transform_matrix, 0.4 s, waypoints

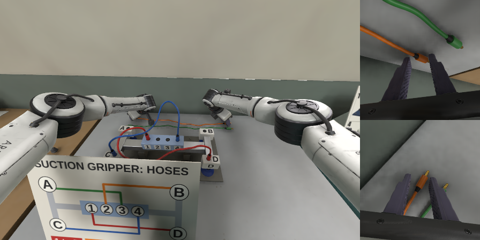R 678 -254 20, 28 -52 -81, -87 -48 0, 36. L 707 303 20, 44 55 -71, -78 62 0, 36. Base. Head 2 43. Camera 153 3 515, 73 2 -68, 3 -100 0
right matrix: 0.391 -0.875 0.285 0.678 -0.705 -0.484 -0.518 -0.254 0.591 0.002 -0.806 0.020; gripper: 0.036
left matrix: -0.444 -0.783 0.436 0.707 -0.555 0.622 0.551 0.303 -0.703 0.002 -0.711 0.020; gripper: 0.036
base: 0.000 0.000 0.000
head: 0.031 0.750

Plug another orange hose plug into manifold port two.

right matrix: 0.391 -0.875 0.287 0.678 -0.708 -0.484 -0.515 -0.254 0.589 -0.002 -0.808 0.016
left matrix: -0.443 -0.782 0.438 0.707 -0.556 0.623 0.551 0.303 -0.704 0.000 -0.711 0.016
